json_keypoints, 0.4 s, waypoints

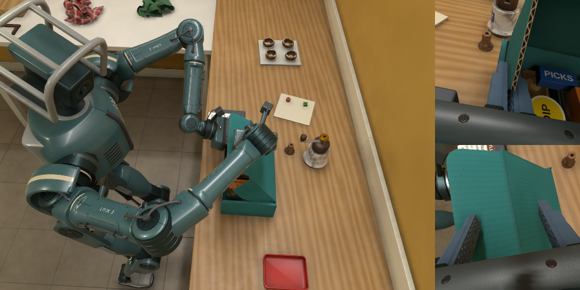R 523 -11 274, -3 59 -81, 100 -3 -6, 71. L 523 103 120, 93 -1 -36, -2 -100 -1, 3. Base. Camera 443 -599 1054, -2 59 -81, 100 4 1
{"right": {"points": [526.9, -81.8, 370.3, 477.8, -9.7, 276.3, 568.5, -12.0, 271.1]}, "left": {"points": [411.4, 104.3, 163.3, 523.2, 91.3, 120.2, 523.7, 114.6, 120.6]}, "base": [0.0, 0.0, 0.000]}

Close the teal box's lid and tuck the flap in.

{"right": {"points": [514.1, -81.4, 321.4, 464.3, -9.8, 227.2, 555.5, -11.8, 221.8]}, "left": {"points": [412.7, 103.2, 165.2, 524.8, 90.8, 122.4, 525.0, 115.5, 122.9]}, "base": [0.0, 0.1, 0.000]}
